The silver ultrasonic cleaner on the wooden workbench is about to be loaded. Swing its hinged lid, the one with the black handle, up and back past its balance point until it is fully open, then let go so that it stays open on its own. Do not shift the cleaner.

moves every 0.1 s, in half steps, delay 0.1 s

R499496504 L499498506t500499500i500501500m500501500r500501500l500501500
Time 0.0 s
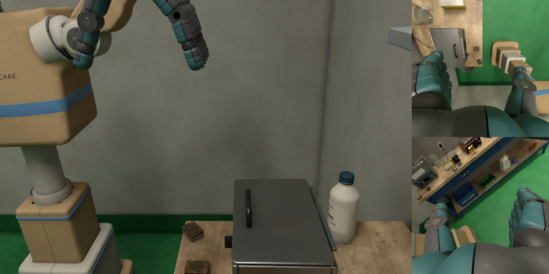C524 R278601329579550465444537426156t500404681i543593684m514593684r486593684l457593684e245576433 L471522384500600501400500508157t500597680i543407683m514407683r486407683l457407683e479461467

L504506509501496494500t500494500i500506500m500506500r500506500l500506500
L514516511505492487500t500488500i500512500m500512500r500512500l500512500
L522530512508488481500t500488500i500512500m500512500r500512500l500512500
L530542512509484477500t500490500i500511500m500511500r500511500l500511500
L534554513507482473500t500490499i500511500m500511500r500511500l500511500
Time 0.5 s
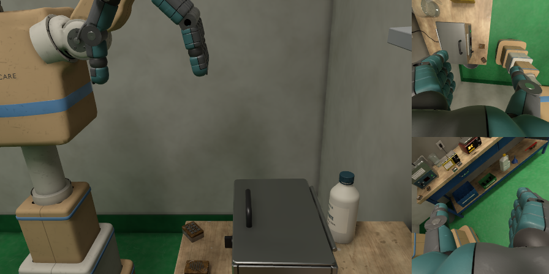C524 R278601329579550465444537426156t500404681i543593684m514593684r486593684l457593684e245576433 L476529386513599506401513499138t500584681i543421684m514421684r486421684l457421684e477460464

L540562516507480473500t500490500i500511500m500511500r500511500l500511500
L542566516505482473500t500490500i500510500m500510500r500510500l500510500
L544570517503482472500t500491500i500504500m500504500r500504500l500504500
L545574519503482472500t500497500i500503500m500503500r500503500l500503500
L545576521501484474500t500497500
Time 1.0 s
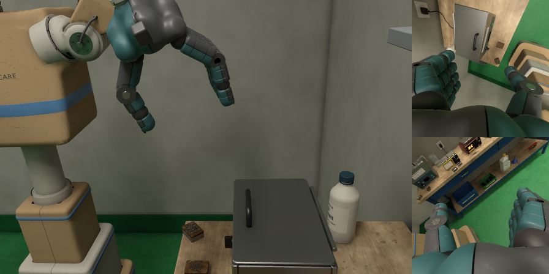C524 R278601329579550465444537426156t500404681i543593684m514593684r486593684l457593684e245576433 L487546388534593516408536484115t500573681i543432684m514432684r486432684l457432684e475460458

L544576523499486475500t500501500i500499500m500499500r500499500l500499500
L544574525497486475500t500494500i500502500m500502500r500502500l500502500
L544570527494486476500t500499500i500501500m500501500r500501500l500501500
L542566526494488476500t500497500
L540562526494488478500t500489500i500505500m500505500r500505500l500505500
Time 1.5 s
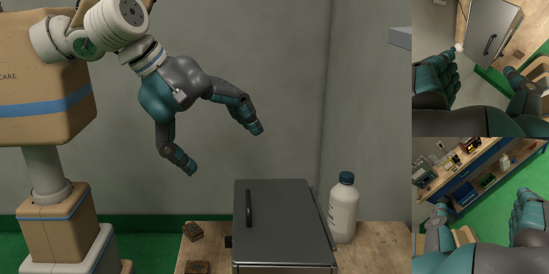C524 R278601329579550465444537426156t500404681i543593684m514593684r486593684l457593684e244576433 L500568393552583521422556471112t500570681i543433684m514433684r486433684l457433684e475464448

L536554525491488482500t500499500i500501500m500501500r500501500l500501500
L522534521492492488500t500492500i500504500m500504500r500504500l500504500
L508512512t500504500i500498500m500498500r500498500l500498500
L501498506498500498500
hold
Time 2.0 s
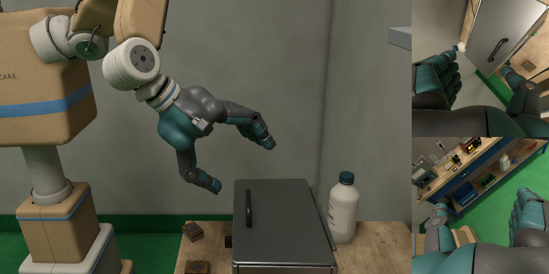C524 R278601329579550465444537426156t500404681i543593684m514593684r486593684l457593684e244576433 L507578397560577521432563463106t500567681i543435684m514435684r486435684l457435684e474468441

Lt500503499
L511504506498496500500
L528520512493488497500
L532528514489484494500
L526524515489482494500
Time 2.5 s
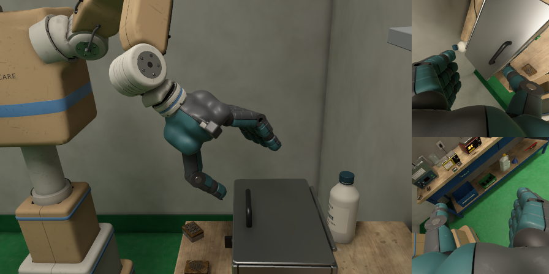C524 R278601329579550465444537426156t500404681i543593684m514593684r486593684l457593684e245576433 L510582398560577522435563457110t500569680i543434684m514434684r486434684l457434684e475469440

L518518514489480494500
L515518517487480491500
L513518519487480491500
L510514520487480491500
L506510520487478491500
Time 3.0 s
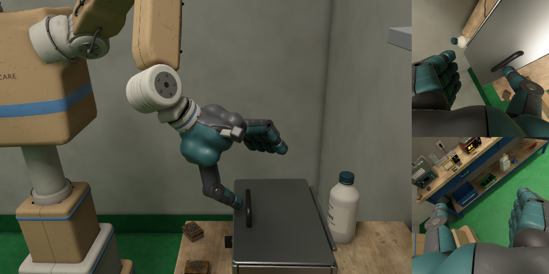C524 R278601329579550465444537426156t500404681i543593684m514593684r486593684l457593684e244576433 L516589401562575525452561437110t500570680i543434684m514434684r486434684l457434684e475473436

L502506521487476493500
L497496518487472495500
L493488515486468497500
L494478511488466498500t500498501
L494468509488464498500
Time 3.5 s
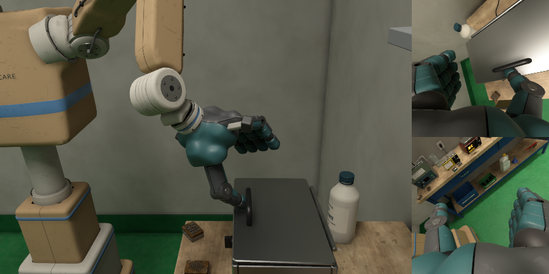C524 R278601329579550465444537426156t500404681i543593684m514593684r486593684l457593684e244576433 L515589404557576531471554421112t500572680i543434684m514434684r486434684l457434684e476474435

L499458506488462498500t500497501
L506450503488462498500t500496501
L512444502490462498500
L520440502492462498500t500497500
L527440499490462498500t500497500
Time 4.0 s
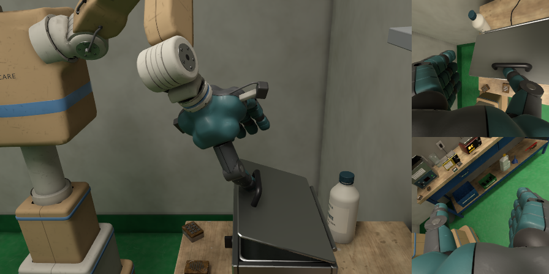C524 R278601329579550465444537426156t500404681i543593684m514593684r486593684l457593684e244576433 L514578405545579541499546411110t500570681i543434684m514434684r486434684l457434684e479473442

L533442498490462498500
L539444497488462498500
L544450496486464499500
L547460497484466499500t500499500
L549468497482468499500
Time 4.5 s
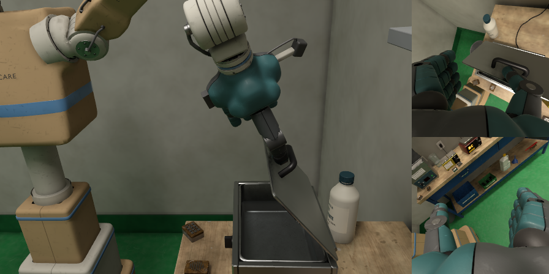C524 R278601329579550465444537426156t500404681i543593684m514593684r486593684l457593684e245576433 L526564402528585544533534412108t500568681i543434684m514434684r486434684l457434684e484475447

L551476498480468498500t500501500
L553484498478470498500
L551490498476472499500
L547496499474474499500t500502500
L538500501478480498500
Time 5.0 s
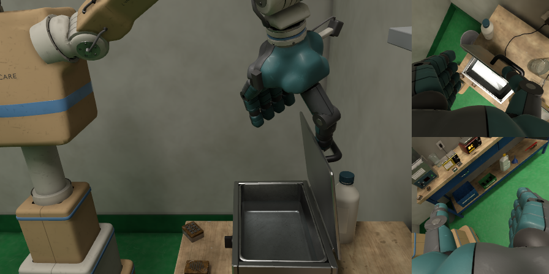C524 R278601329579550465444537426156t500404681i543593684m514593684r486593684l457593684e244576433 L539562400517593533555519419108t500568681i543434684m514434684r486434684l457434684e487479449

L528500501484488497500
L516490503493494495500
L505478507499498494500t500502500
L493464507503500493500t500501500
L484456507507500493500
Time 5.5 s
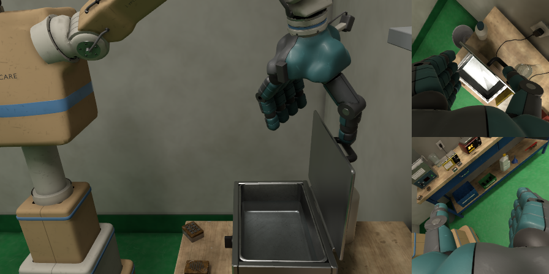C524 R278601328579550465444537426156t500404681i543593684m514593684r486593684l457593684e245576433 L545559399518595526563510423110t500569681i543434684m514434684r486434684l457434684e490481452

L472456507509502494500
L458464508511504498500
L451484511510504502500
L450506515509506506500
L466524516505506505500
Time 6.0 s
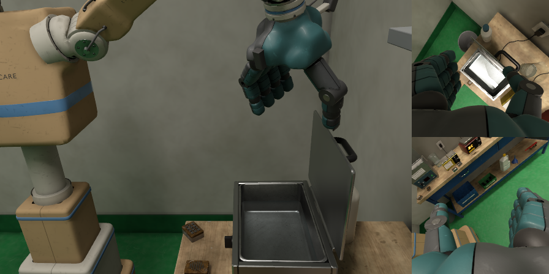C524 R278601329579550465444537426156t500404681i543593684m514593684r486593684l457593684e244576433 L535554399521592534559516421110t500569681i543434684m514434684r486434684l457434684e488477452

L489536516502504502500
L512534512496502499500
L531520510493500495500
L535506509493498493500
L525500509495498493500
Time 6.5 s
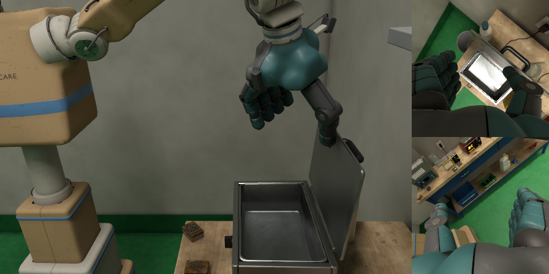C524 R278601329579550465444537426156t500404681i543593684m514593684r486593684l457593684e244576433 L540562400523592531559512420110t500569681i543434684m514434684r486434684l457434684e491481454

L511496508495498495500
L506494509497496495500
L506494509
Lt500503499
Lt500505499
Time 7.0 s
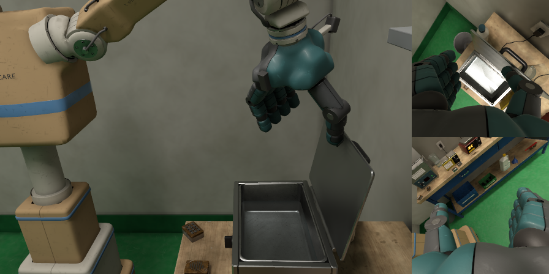C524 R278601329579550465444537426156t500404681i543593684m514593684r486593684l457593684e244576433 L541562400525592530559510420107t500566681i543434684m514434684r486434684l457434684e492482454

hold
Lt500507499
L494484511500496498500
L476466510504496499500t500508499
L456450508508498502500t500513499i500495500m500495500r500495500l500495500
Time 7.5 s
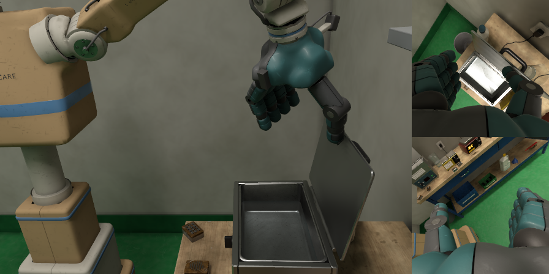C524 R278601329579550465444537426156t500404681i543593684m514593684r486593684l457593684e245576433 L540559400525592531560511421111t500570680i543434684m514434684r486434684l457434684e491481455

L440438507510500502500t500512500i500489500m500489500r500489500l500489500
L438434506508500502500t500513500i500484500m500484500r500484500l500484500
R495498503 L446438508506500501500t500514500
L457448512506500501500t500514502i500484500m500484500r500484500l500484500
L467460514506498501500
